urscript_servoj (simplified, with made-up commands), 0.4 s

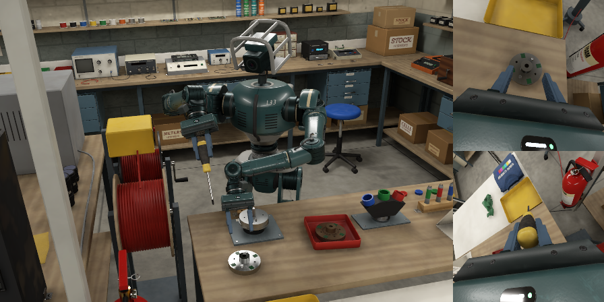R joints 106 13 -77 56 -96 71 -144, 673 -25 401, 57 36 -74, 24 -93 -27, 29. L joints 82 11 -96 76 -142 85 97, 629 76 111, 64 32 -70, 44 -90 0, 60. Torso joints 459. Base. Camera 1789 441 962, -86 -30 -42, -32 95 -3
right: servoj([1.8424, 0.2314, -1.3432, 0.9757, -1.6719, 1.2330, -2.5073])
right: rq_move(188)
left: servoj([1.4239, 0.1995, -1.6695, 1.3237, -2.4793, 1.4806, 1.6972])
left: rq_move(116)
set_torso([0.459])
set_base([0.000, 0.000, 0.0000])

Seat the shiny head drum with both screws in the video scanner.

right: servoj([1.8423, 0.2325, -1.3429, 0.9776, -1.6723, 1.2321, -2.5064])
right: rq_move(255)
left: servoj([1.4115, 0.1985, -1.6760, 1.3172, -2.4906, 1.4671, 1.7049])
set_base([0.000, 0.000, -0.0003])
